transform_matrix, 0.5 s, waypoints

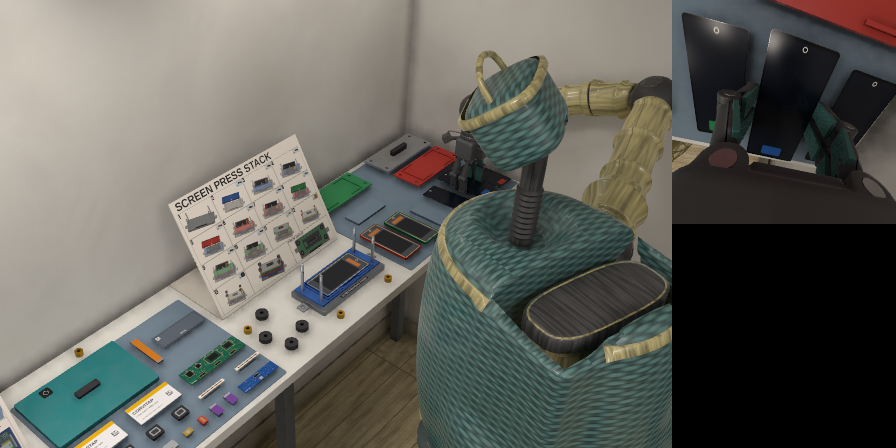R 739 -497 30, 0 0 -100, 30 -95 0, 70. Base. Camera -717 855 1306, 68 -43 -59, -52 -85 1
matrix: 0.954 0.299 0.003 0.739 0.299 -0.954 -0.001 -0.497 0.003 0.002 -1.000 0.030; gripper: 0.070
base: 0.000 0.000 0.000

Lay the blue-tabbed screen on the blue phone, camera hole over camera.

matrix: 0.992 -0.126 -0.003 0.695 -0.126 -0.992 0.002 -0.350 -0.003 -0.002 -1.000 0.084; gripper: 0.058
